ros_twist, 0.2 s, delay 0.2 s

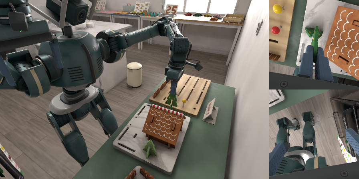R 270 -239 393, 0 0 -100, 0 -100 0, 110. L 462 204 176, 0 0 -100, 18 -98 0, 6. Base. Camera 700 -355 573, -54 64 -55, 77 64 -1

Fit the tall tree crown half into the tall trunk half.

right_twist: {linear: {x: 0.000, y: 0.000, z: 0.000}, angular: {x: 0.00, y: 0.00, z: 0.00}}
right_gripper: {position: 0.110}
left_twist: {linear: {x: 0.000, y: 0.000, z: -0.023}, angular: {x: 0.00, y: 0.00, z: 0.00}}
left_gripper: {position: 0.000}
cmd_vel: {linear: {x: 0.000, y: 0.000}, angular: {z: 0.00}}
